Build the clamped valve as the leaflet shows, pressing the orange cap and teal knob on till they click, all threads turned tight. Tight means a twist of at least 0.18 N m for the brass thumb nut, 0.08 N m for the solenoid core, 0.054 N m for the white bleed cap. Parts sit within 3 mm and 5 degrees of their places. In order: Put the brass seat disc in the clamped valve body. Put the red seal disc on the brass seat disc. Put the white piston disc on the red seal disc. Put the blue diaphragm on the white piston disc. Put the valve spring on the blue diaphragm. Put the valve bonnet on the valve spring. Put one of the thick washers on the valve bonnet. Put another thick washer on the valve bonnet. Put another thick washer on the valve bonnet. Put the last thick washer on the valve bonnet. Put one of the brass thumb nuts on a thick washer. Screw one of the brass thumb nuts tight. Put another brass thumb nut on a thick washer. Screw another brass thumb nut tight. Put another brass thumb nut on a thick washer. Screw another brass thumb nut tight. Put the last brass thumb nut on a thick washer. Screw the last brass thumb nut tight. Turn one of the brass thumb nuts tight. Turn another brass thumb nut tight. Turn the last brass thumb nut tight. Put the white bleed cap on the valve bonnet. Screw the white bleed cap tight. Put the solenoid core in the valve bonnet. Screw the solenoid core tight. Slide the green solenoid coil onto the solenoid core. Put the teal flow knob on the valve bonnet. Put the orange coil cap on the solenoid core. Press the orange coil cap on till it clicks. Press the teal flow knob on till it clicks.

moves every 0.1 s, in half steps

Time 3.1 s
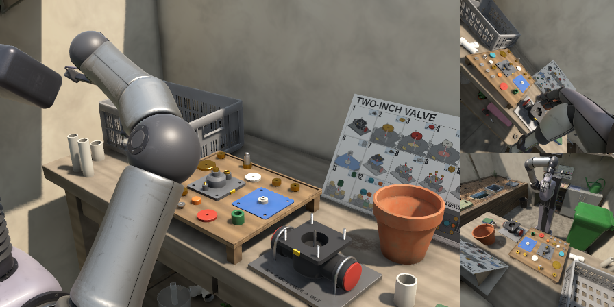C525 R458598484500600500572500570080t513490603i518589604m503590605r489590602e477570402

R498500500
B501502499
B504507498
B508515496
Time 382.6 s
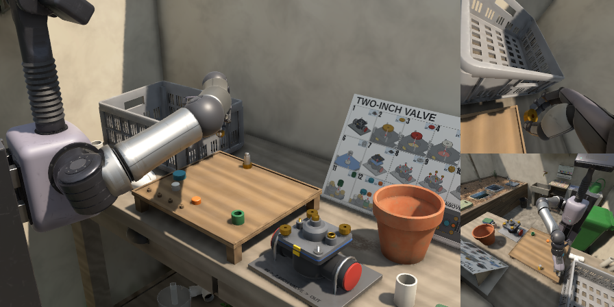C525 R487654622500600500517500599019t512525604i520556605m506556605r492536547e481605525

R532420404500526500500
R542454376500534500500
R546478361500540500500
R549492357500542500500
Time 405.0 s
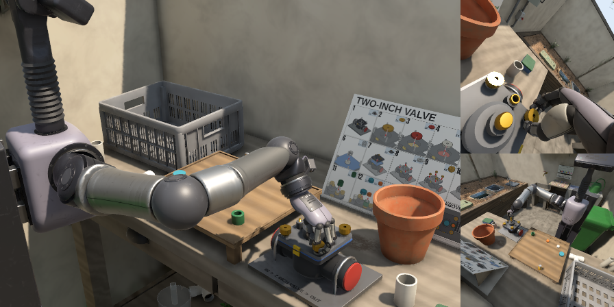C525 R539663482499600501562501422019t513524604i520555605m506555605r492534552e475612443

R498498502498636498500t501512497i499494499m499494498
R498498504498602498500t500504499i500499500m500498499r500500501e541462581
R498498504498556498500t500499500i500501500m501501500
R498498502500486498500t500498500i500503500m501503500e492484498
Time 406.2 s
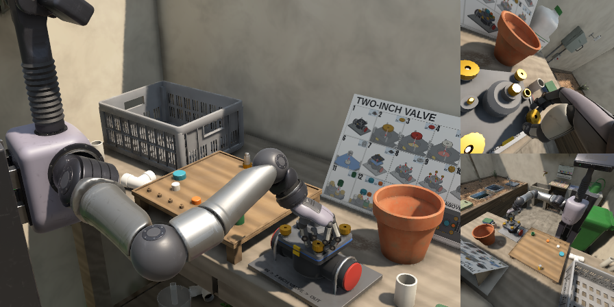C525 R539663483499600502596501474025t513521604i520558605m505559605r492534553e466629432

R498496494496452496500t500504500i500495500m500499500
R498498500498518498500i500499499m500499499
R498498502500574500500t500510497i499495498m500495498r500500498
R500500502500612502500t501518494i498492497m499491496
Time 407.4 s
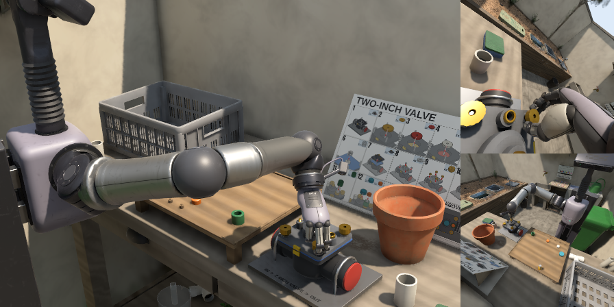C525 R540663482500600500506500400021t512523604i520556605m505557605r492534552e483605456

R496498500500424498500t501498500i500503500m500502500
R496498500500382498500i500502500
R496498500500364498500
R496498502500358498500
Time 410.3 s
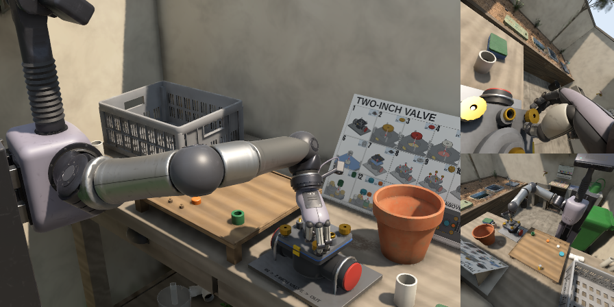C525 R539663482500600500519500402023t512521604i520558605m506558605r492534552e481604454

R496498500500364500500i500501500
R496498504500358500500
R498498506500356498500
R498498506498356496500e428662424
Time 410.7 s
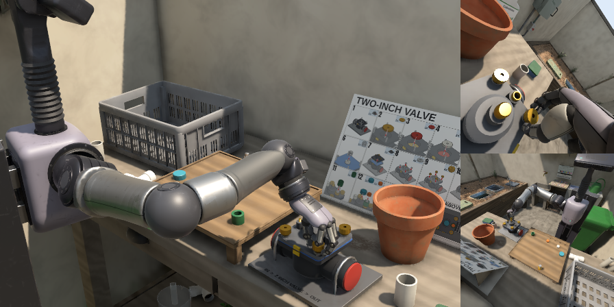C525 R539663482499600501580502440026t512520604i520559605m505559605r492534552e471616437

R498498504498364496500t500504500i500497500m500496500r500500503
R498496498496404496500t500505500i500496500m500495500
R498496496498454496500t500505500i500496500m500499500
R498498500498520498500t500502499i499499500m500498499
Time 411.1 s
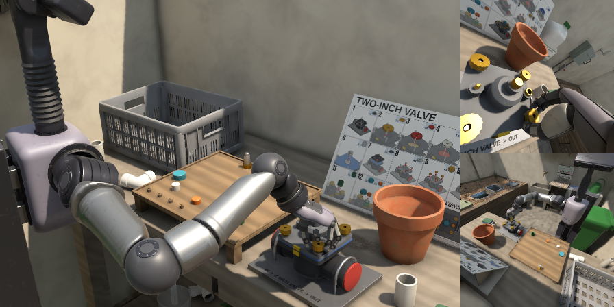C525 R539663482500600501600500494021t513523605i521556605m505557606r492534555e463635431

R500498502500574500500t501510497i499496499m500495498r500500499
R500498502500612502500t501513496i499494498m499493497r500500497
R500498502500630500500
R500498502498638500500t501512497i499494499m500493498
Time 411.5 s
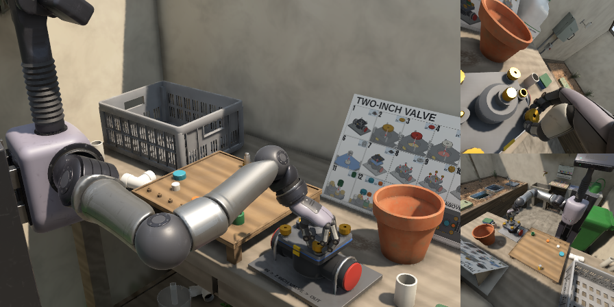C525 R539663482499600501587501450019t512524604i520556605m505556605r492534553e470622435

R500498502498642498500t501513496i499494498r500500498
R500498502498644498500t502515496i499493498m500492498r500500498
R498498502498636498500t501512497i499495499m500494498
R498498502498602500500t500504499i500499500m500498499r500500501
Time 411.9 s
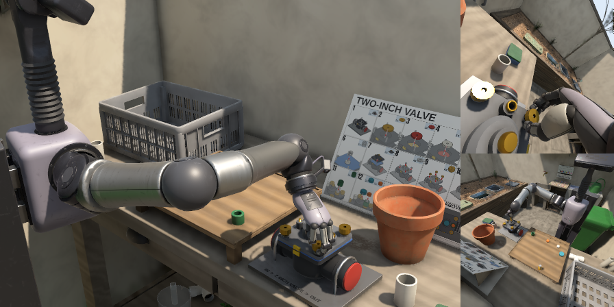C525 R539663482500600501529501404019t512524604i520555605m505555605r492534551e480606451

R498498502500556500500t500499500i500501500m500501500
R498498502500486500500t500498500i500503500m500503500
R496498500500424498500t501497500i500503500m500503500
R496498500500382498500t501498500
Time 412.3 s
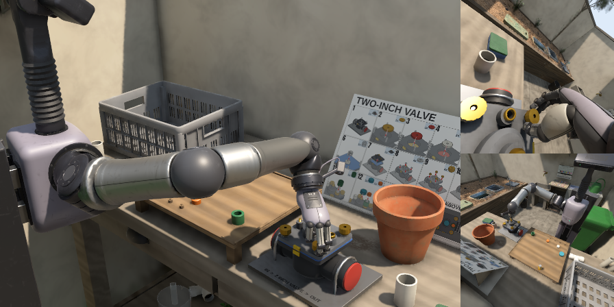C525 R539663482500600501519501402024t512521604i520558605m506558605r492534552e481605453

R496496500500364498500
R496496504500358498500
R498498506498358498500
R498498506498356498500e428650426
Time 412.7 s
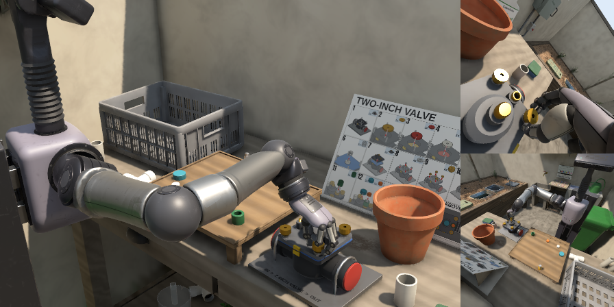C525 R539663482499600501580501440026t513520604i521559605m506559605r492534552e471617437

R500498504498364496500t500504500i499496500m500496500r500500503
R500498500498402496500t500505500m500495500
R498498496498452496500i500496500m500499500
R498498500498518498500t500503499i500499500m500499499
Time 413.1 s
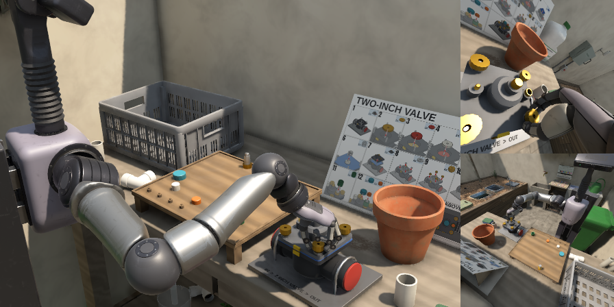C525 R539663482500600501600500494021t513522605i520556605m506557606r492534555e463635431

R498498502500574500500t500511497i499496499m499496498r500500498
R500498502500612502500t500516495i499493498m499492497
R500498502500632500500t501512497i499494498m500494498
R500498500498640500500t502512497i499492498m500493498r500500498
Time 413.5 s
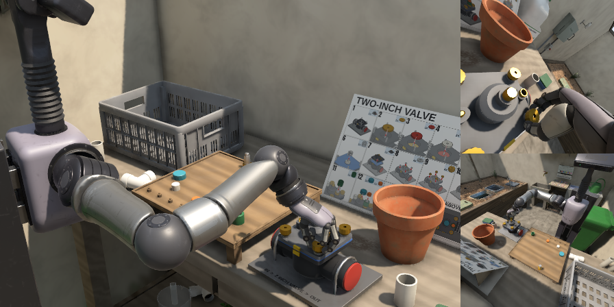C525 R539663482499600501591501458019t512525604i520556605m505556605r492534553e470622435

R500498500498642500500t502514496m500493498r500500498
R500498502498644500500t502515496m499492498r500500498
R498498502498636498500t501513496i499494498m500495498
R498498504498602498500t500505499i500498499m500499499r500500501
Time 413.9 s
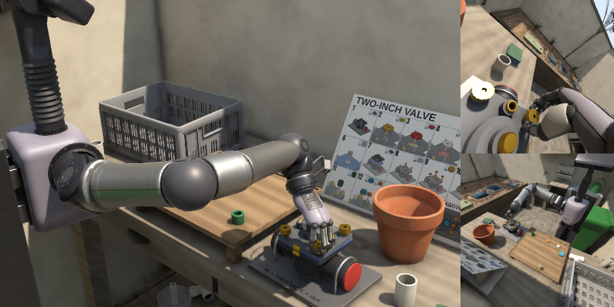C525 R539663482500600501529501404018t512524604i520555605m505555605r492534551e480606451

R498498504498556498500t500499500i500501500m500501500
R496498502500484500500t500498500i500503500m500502500
R496498500500424500500t501497500i500503500m500503500
R496498500500382500500
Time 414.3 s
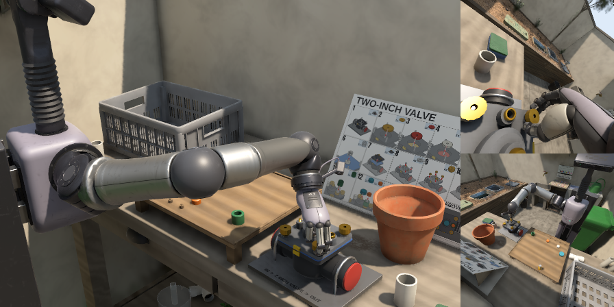C525 R539663482500600500519500402023t512521604i521557605m505558605r492534552e481605453

R496496500500364498500m500501500
R496498502500358498500
R498498506500358498500
R498498506498358498500e428650426
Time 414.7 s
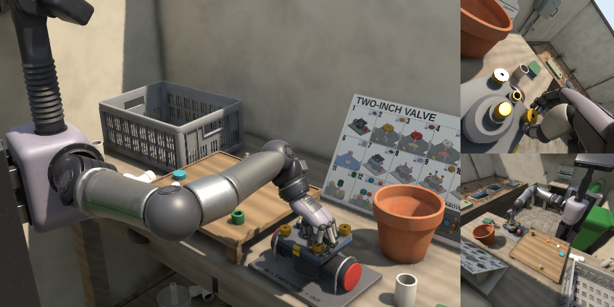C525 R539663482499600501580501440026t513520604i521558605m505559605r492534552e471618437

R500498504498364496500i499501500r500500501
R500496500498400496500t500499500r500500502e450596469
R500498498498442496500m500501500r500500502
Rr500500502
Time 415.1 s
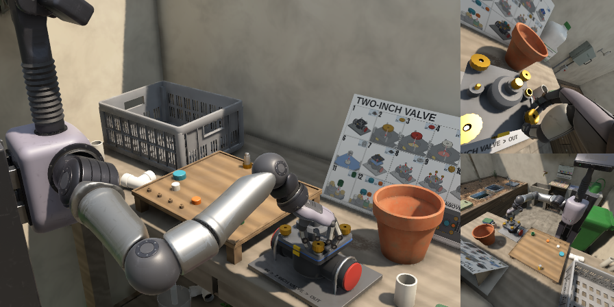C525 R539663482500600501600500495027t513520604i520559605m505559605r492534554e463635431

hold
hold
hold
R498498500500502500500t500504500i500497500m500496500
R498498500500510500500t500505500i500496500
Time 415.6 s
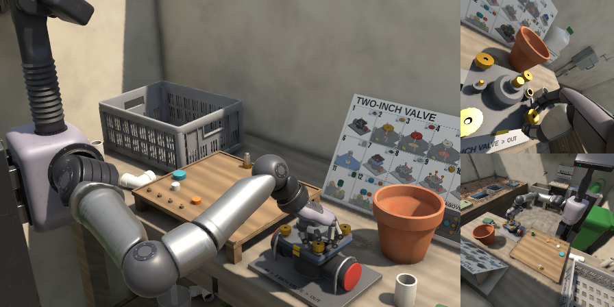C525 R539663482500600500600500498026t513520604i520559605m505559605r492534555e463635431

R498500502500544500500m500496500
R498500504500582502500t500499500i500496500m500496500
R498500504500614502500t500504499i500499500m500499500
R500498502500632500500t502511497i499495499m500495498r500500498
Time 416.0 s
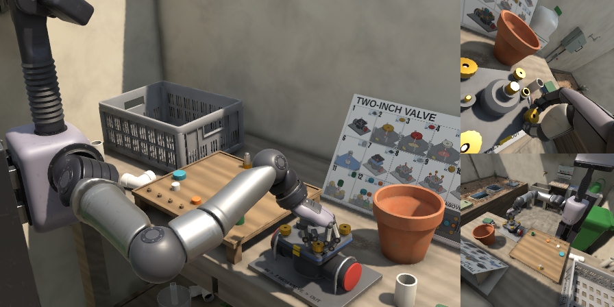C525 R539663482499600501594501466021t512522604i520556605m505556606r492534555e467627433

R498498502498638500500t502518494i499492497m500492496
R500496502498642498500t502518494i499491497m499491496r500500497
R500496502498642498500t502518494i499491497m499490496
R500496502498636498500t501514496i499493498m500493498
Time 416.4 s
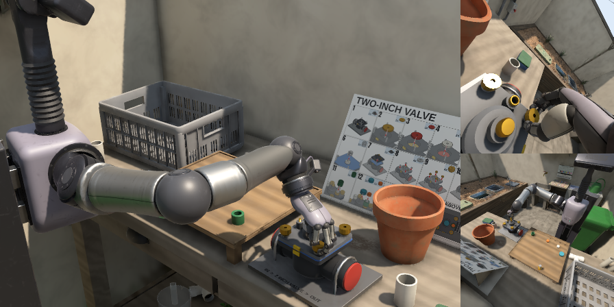C525 R539663482499600501546501411018t513524604i520555605m505555605r492534552e478609447

R500496504498602498500t501505499i499498500m501498500r500500501
R498496504498556498500t500499500i500501500m501501500e521476547
R498496502500486498500t501498500i500503500m500502500
R496496500500424500500m500502500
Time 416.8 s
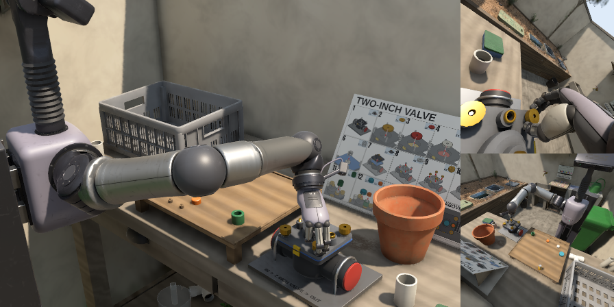C525 R539663482500600500508500400022t512522604i520557605m506557605r492534553e482604456

R496498500500382500500m500501500
R496498500500364500500
R496500502500358498500
R498500506500358498500
